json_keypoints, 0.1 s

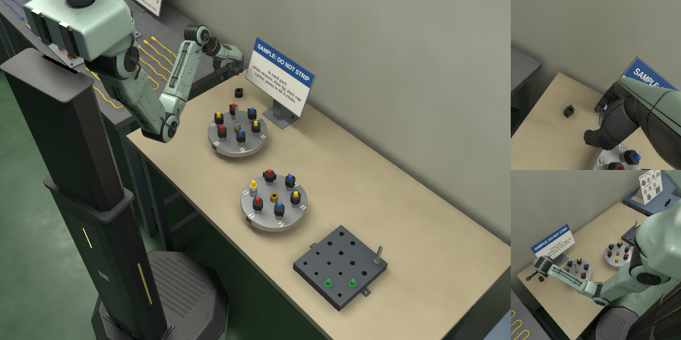R 631 50 1029, 0 0 -100, 89 -45 0, 28, tips 19 24 148, 19 89 150, 8 52 89, -13 48 80. Base. Camera -645 -951 2328, 54 37 -75, 57 -82 0
{"arm": {"points": [631.4, 50.3, 1148.9, 609.7, 61.1, 1029.0, 652.4, 39.4, 1028.9], "thumb": [19.2, 23.7, 148.2], "index": [19.1, 89.5, 149.6], "middle": [8.4, 52.0, 89.4], "ring": [-13.4, 48.1, 79.6]}, "base": [0.0, 0.0, 0.000]}

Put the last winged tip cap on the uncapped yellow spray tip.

{"arm": {"points": [643.8, 58.7, 1139.8, 623.8, 72.7, 1019.9, 663.0, 44.8, 1019.8], "thumb": [18.5, 23.2, 148.2], "index": [18.9, 89.1, 149.6], "middle": [8.3, 52.1, 89.6], "ring": [-13.4, 48.1, 79.7]}, "base": [0.1, 0.0, 0.000]}
